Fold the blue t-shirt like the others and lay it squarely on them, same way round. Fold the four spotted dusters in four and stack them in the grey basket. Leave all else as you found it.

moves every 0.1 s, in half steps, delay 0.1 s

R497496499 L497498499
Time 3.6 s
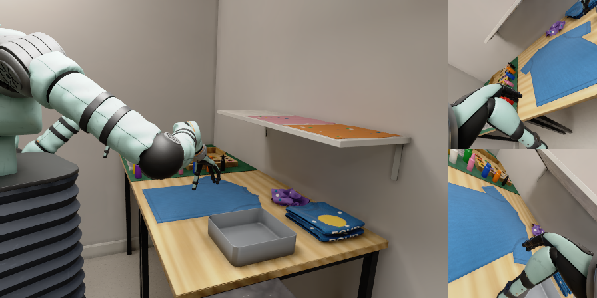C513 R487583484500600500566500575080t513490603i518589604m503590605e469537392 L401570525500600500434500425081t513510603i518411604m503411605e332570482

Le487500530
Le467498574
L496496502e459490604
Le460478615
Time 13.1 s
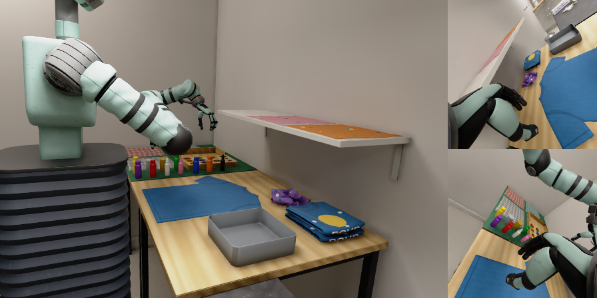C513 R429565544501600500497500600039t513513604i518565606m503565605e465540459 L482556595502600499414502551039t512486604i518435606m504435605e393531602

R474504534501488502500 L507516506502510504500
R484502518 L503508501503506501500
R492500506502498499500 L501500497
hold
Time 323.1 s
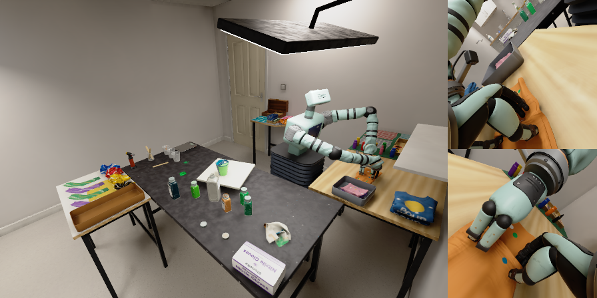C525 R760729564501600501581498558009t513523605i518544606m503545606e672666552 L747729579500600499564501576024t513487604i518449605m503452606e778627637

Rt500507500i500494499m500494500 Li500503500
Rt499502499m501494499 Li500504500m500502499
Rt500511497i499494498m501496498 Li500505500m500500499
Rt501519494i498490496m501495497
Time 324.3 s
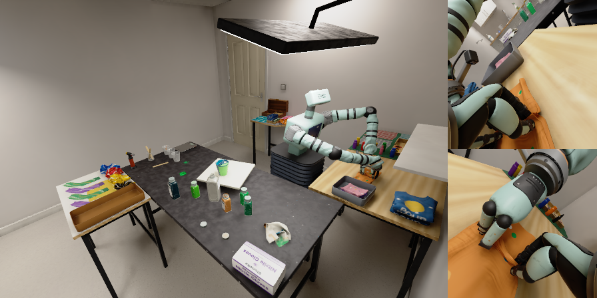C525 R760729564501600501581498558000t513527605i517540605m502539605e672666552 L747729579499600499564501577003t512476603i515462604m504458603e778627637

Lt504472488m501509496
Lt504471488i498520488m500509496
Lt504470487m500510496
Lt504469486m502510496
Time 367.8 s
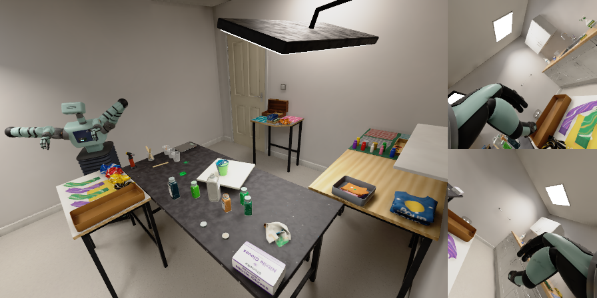C525 R137642623518582446525443422028t512519604i518560605m503560605e049614661 L220642651518582446474557578029t513482604i518440605m504440605e255588743

B501487511
B502480517
B502473522
B503466527
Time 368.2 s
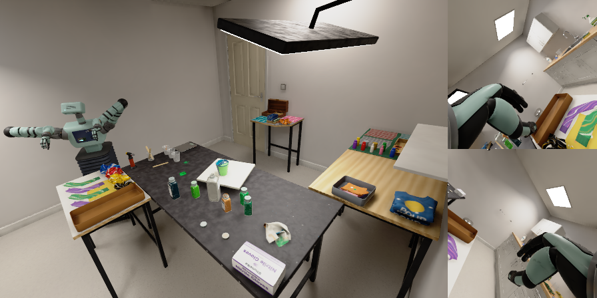C525 R137642622520582446529443423028t512519604i518560605m503560605e046614654 L219642652519582446471557577029t513482604i518440605m504440605e247588744

B504460533
B505454538
B506449542
B507445545
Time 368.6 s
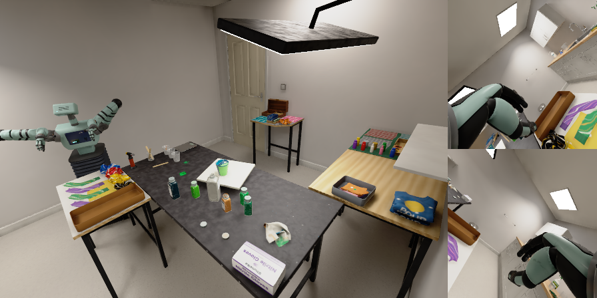C525 R134642614525582449536443427028t512519604i518560605m503560605e040614635 L212642653525582448463557573029t513482604i518440605m504440605e230588748

B508441548
B508437552
B508434554
B509432556
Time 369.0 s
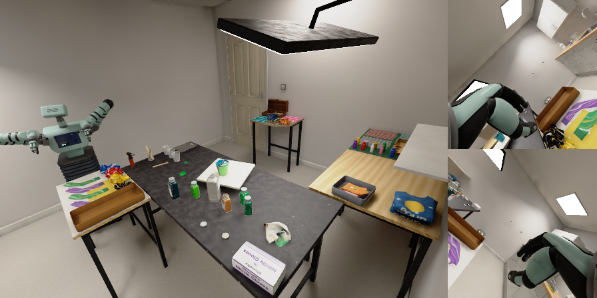C525 R132642602533582453547443433028t512519604i518560605m503560605e035614608 L203642653533582453453557567029t513482604i518440605m504440605e205588750

B509430557
B509429558
B509430558
B510431557
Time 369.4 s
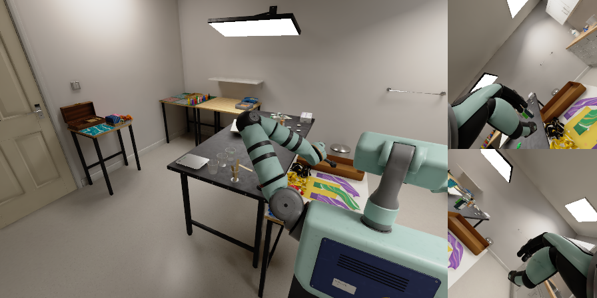C528 R694626423524582552535443574028t512519604i518560605m503560605e733597336 L614626460525582552465557426029t513482604i518440605m504440605e527572417

B509431556
B509433555
B508436553
B508440550
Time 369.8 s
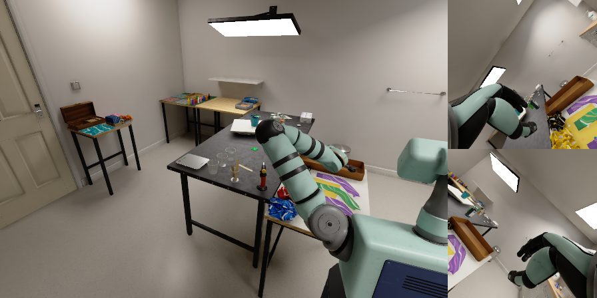C528 R704626429516582555523443579028t512519604i518560605m503560605e759597350 L620626453516582555477557421029t513482604i518440605m504440605e542572395

B507444546
B506448542
B505453538
B505459534
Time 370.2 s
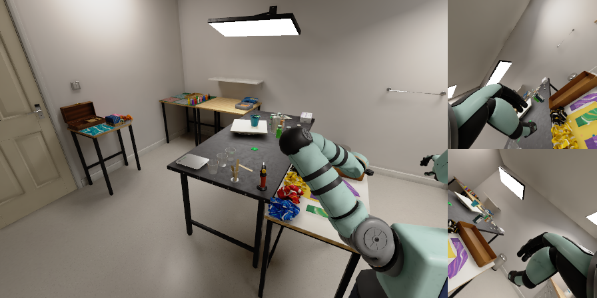C528 R713626435508582557512443581028t512519604i518560605m503560605e777597364 L626626448509582557488557419029t513482604i518440605m504440605e556572380

B504465529
B503471524
B502478519
B501485513
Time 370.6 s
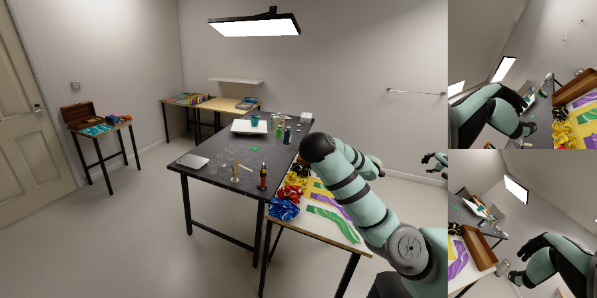C528 R718626440503582557505443582028t512519604i518560605m503560605e786597373 L631626444503582557495557418029t513482604i518440605m504440605e565572372

B501491507
B501495504
B502493509
B505484520
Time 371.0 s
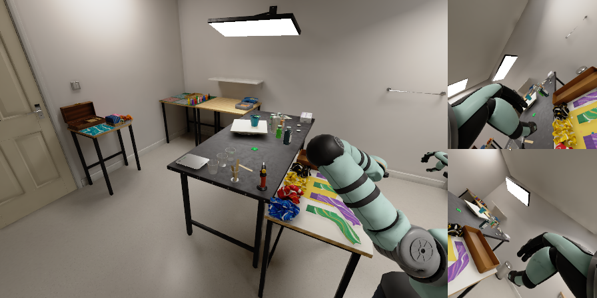C528 R718626441502582557503443582028t512519604i518560605m503560605e789597376 L631626444503582557497557418029t513482604i518440605m504440605e567572370

B508474532
B511465542
B514458551
B517451559
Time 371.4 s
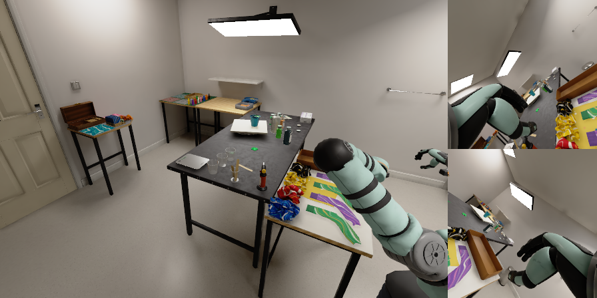C528 R717626449496582557494443582028t512519604i518560605m503560605e796598394 L630626442496582557506557418029t513482604i518440605m504440605e577572362

B519446566
B521442571
B522439575
B523438577
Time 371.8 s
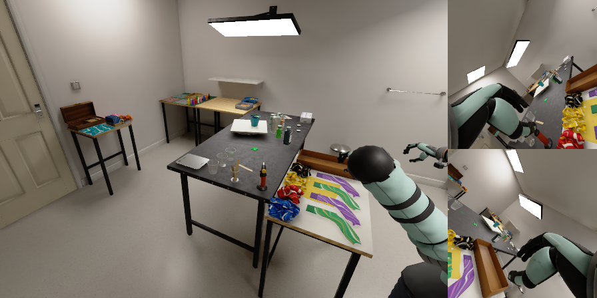C528 R714626465484582555478443579028t512519604i518560605m503560605e801597429 L629626440485582555523557421029t513482604i518440605m504440605e595572349

B523438577
B522439575
B521441571
B519446566
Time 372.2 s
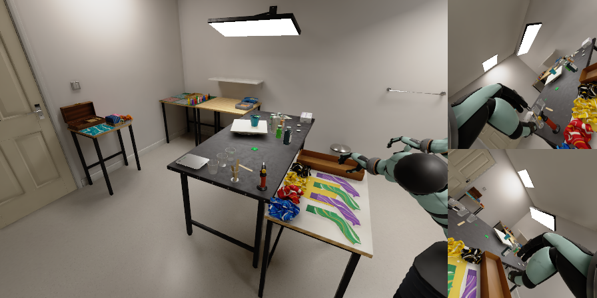C528 R706626481472582550460443572028t512519604i518560605m503560605e799597466 L630626438472582550540557429029t513482604i518440605m504440605e617572341

B517451560
B515458552
B512465543
B509473533
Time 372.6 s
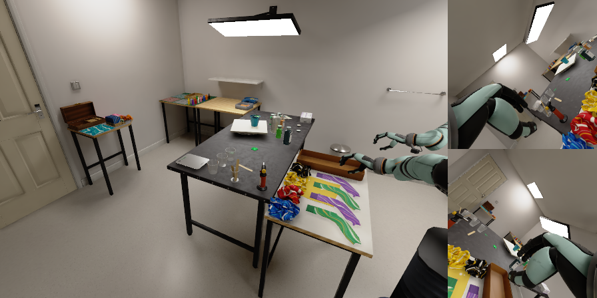C528 R698626492464582544448443564028t512519604i518560605m503560605e792597491 L630626436464582544552557437029t513482604i518440605m504440605e633572338

B505482521
B502492510
B502495505
B505489507
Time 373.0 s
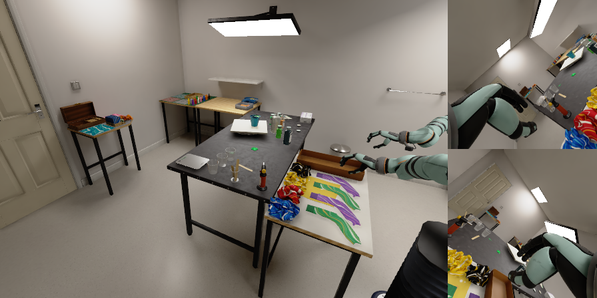C528 R695626495461582542445443560028t512519604i518560605m503560605e790597498 L630626435461582542556557440029t513482604i518440605m504440605e637572338

B508478514
B512468521
B516459527
B519451531
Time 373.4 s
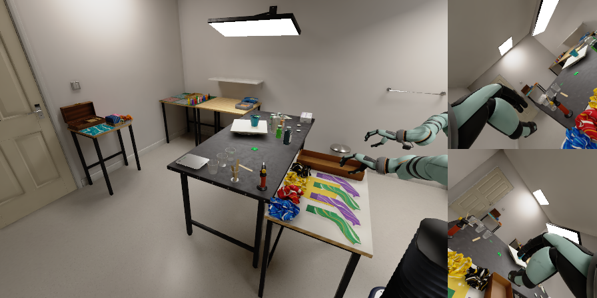C528 R693626502459582540441443557028t512519604i518560605m503560605e789598513 L632626439459582541559557443029t513482604i518440605m504440605e646572345

B522445535
B524442538
B524441539
B524441539
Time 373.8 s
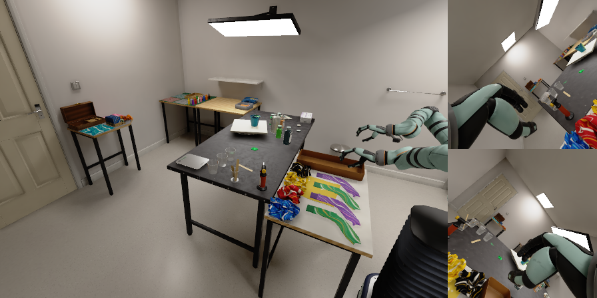C528 R690626522454582535435443550028t512519604i518560605m503560605e784597542 L637626452455582535565557451029t513482604i518440605m504440605e661572358

B524442538
B522446536
B519452532
B516459527
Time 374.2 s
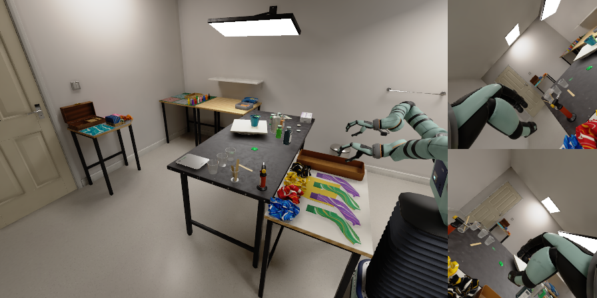C528 R685626538451582530430443543028t512519604i518560605m503560605e776597569 L640626463451582530570557457029t513482604i518440605m504440605e674572372

B513467522
B509476515
B505487508
hold
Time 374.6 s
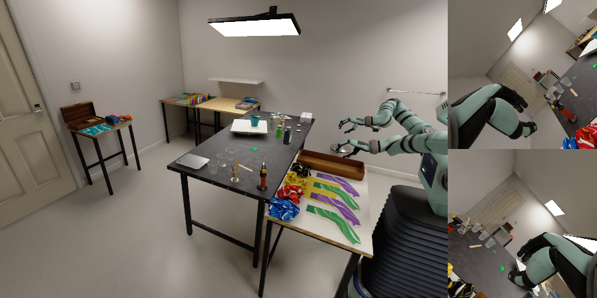C528 R681626547450582527428443539028t512519604i518560605m503560605e771597580 L641626469450582527572557461029t513482604i518440605m504440605e679572378

hold
hold
hold
hold
